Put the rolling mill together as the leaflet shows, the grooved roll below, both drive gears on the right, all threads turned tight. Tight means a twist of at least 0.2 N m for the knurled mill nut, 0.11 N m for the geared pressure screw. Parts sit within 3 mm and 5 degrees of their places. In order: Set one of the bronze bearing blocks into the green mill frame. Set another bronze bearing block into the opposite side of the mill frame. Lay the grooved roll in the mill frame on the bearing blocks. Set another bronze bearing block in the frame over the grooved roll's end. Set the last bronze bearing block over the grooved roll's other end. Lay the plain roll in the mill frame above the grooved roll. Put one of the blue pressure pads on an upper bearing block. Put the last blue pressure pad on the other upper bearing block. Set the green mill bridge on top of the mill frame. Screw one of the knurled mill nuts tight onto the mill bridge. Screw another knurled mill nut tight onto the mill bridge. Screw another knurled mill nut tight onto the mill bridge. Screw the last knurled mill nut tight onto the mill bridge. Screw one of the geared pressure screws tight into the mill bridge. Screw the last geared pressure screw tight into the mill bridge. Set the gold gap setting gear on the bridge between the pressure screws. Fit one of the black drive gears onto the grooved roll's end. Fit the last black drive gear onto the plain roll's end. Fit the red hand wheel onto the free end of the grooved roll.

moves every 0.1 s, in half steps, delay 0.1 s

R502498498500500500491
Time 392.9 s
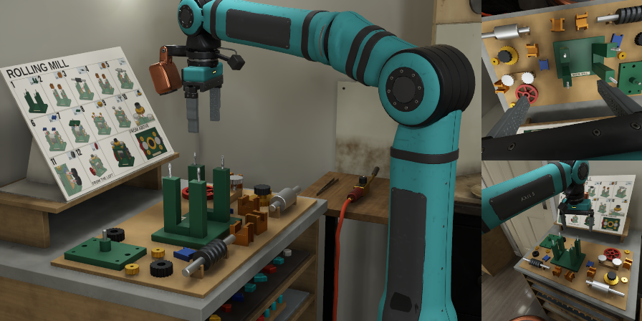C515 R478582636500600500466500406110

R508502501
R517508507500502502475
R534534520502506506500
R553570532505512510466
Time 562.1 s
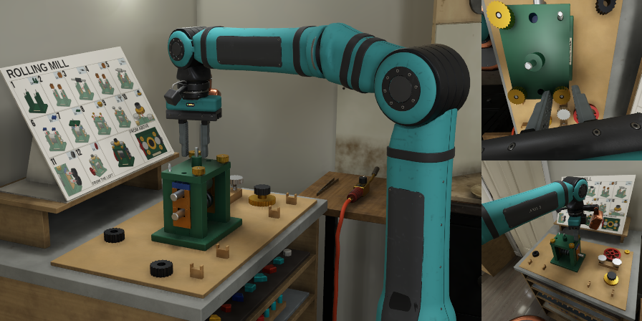C515 R472599635500600499401500515033

R502498498500366500500
R500498498500366500500
R500498498500366500500
R502496498500366502500
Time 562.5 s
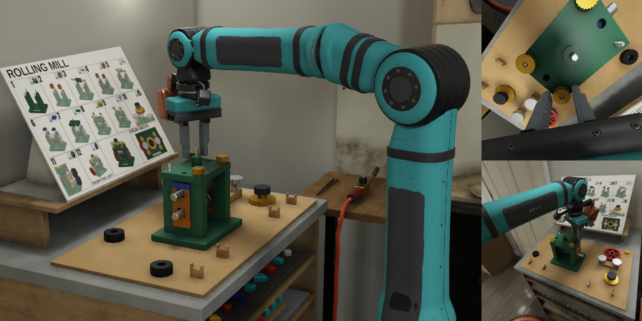C515 R472599635501600500421500439033

R502496498500366500500
R502496498500366500500
R502498498500364500500
R502498498498364500500
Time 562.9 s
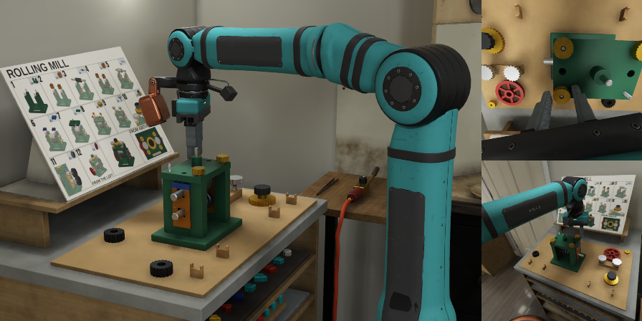C515 R472599635500600501500501400033

R502498498500366500500
R500498498500366500500
R502498498500366500500
R502498498500366500500
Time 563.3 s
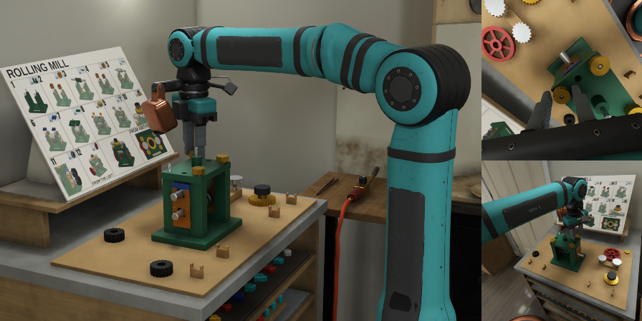C515 R472599635500600500565500424033

R502498498500366500500
R502498498500366500500
R502496498500366498500
R502498498500376498500
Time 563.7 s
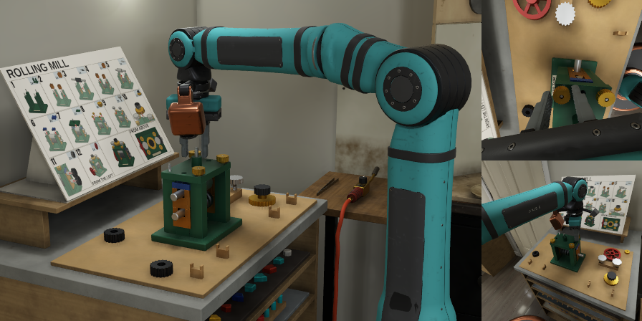C515 R472599635499600500600501495033

R500498498500414500500
R500498498500458500467
hold
R502498498
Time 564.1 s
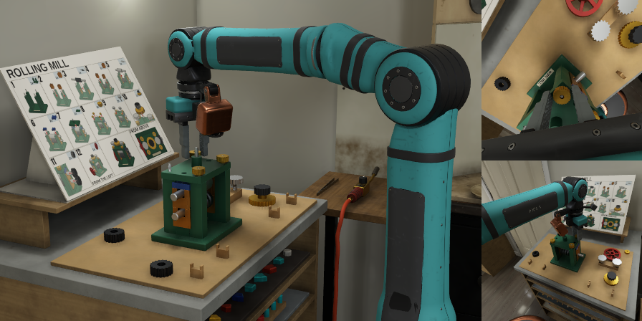C515 R472599635500600500586500550028

hold
R502498498500510500500
R502498498500550500500
R502498498500592500500
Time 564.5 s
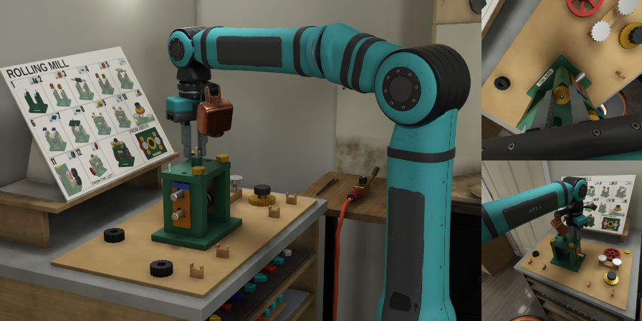C515 R472599635500600500588500548024

R502498498500622500500
R502498498500632500500
R502498498500634500500
R502498498500634500500
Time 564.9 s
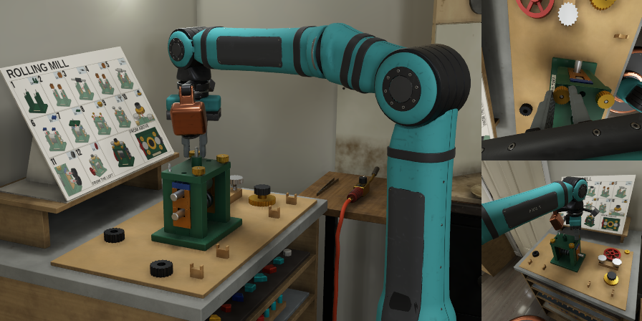C515 R472599635500600500598500479024

R502498498500634500500
R502498498500634500500
R502498498500636500500
R502498498500636500500
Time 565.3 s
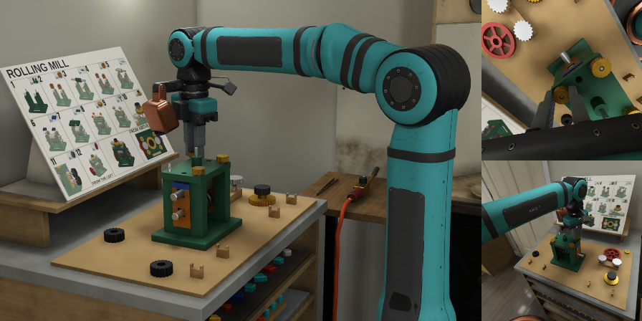C515 R472599635500600500544500410024

R502498498500634500500
R502498498500634500500
R502498498500634500500
R502498498500634500500
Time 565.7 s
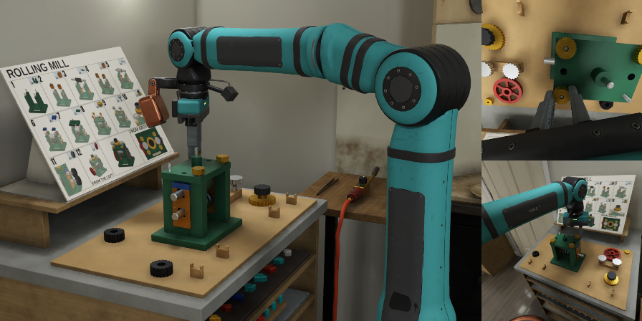C515 R472599635500600500475500403024

R502498498500634500500
R502498498500634500500
R502498498500636500500
R502498498500636500500
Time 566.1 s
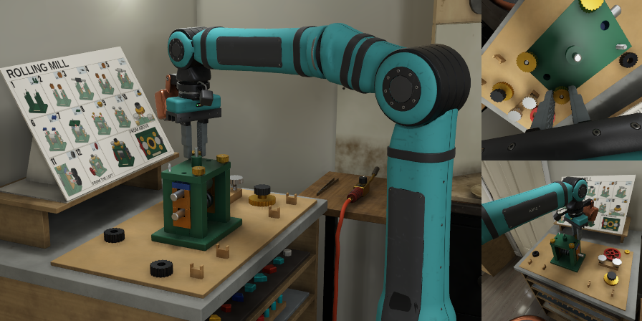C515 R472599635500600500412500452024

R502498498500634500500
R502498498500634500500
R502498498500634500500
R502496498500634500500
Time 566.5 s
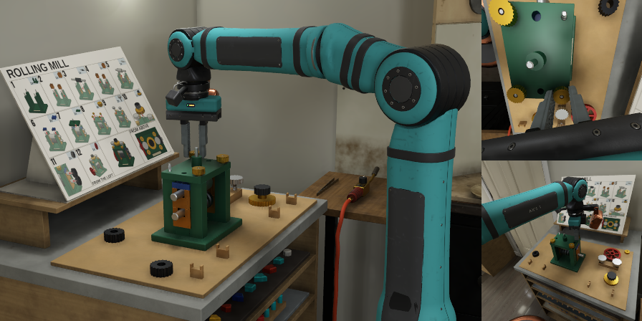C515 R472599635500600500405500530024

R502496498500634500500
R502496498500634500500
R502496498500636500500
R502496498500636500500
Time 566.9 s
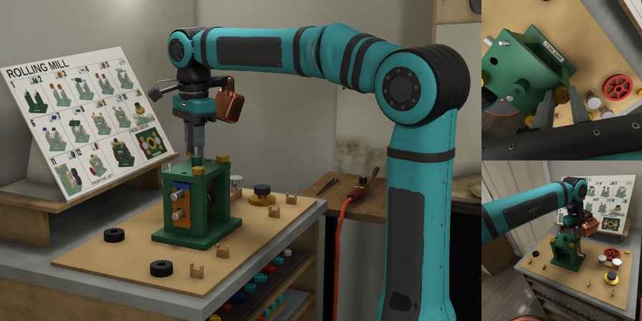C515 R472599635500600500456500590024

R502496498500634500500
R500496498500634500500
R500496498500610500500
R502496498500568500500
